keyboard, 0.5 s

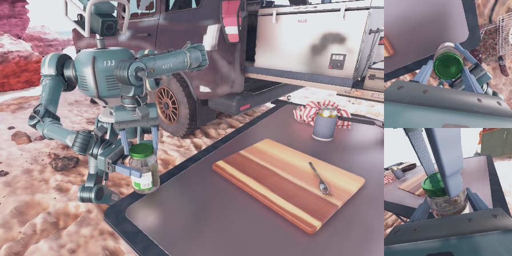R -149 365 559, 93 21 -29, -31 2 -95, 80. L -155 310 563, 0 100 0, -98 0 -21, 68. Camera 464, -2 41 91, 100 4 0

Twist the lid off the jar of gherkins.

R> x10 L> w1 q48 x10
